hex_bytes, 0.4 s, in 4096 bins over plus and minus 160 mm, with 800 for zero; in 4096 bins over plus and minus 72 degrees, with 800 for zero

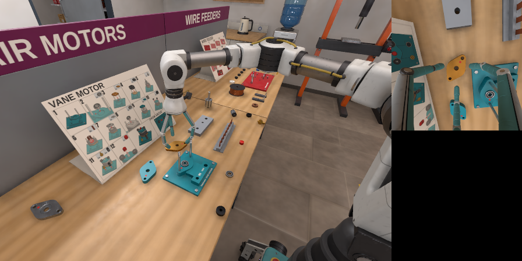R -62 485 565, 0 100 0, 41 0 -91, 73, tips 0 -43 199, 37 21 199, -37 22 199. Base. Camera 1377, 2 61 79, 100 -4 0

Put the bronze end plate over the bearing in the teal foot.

81E7EC8CD80080080093E800800800800800800800800800800800800
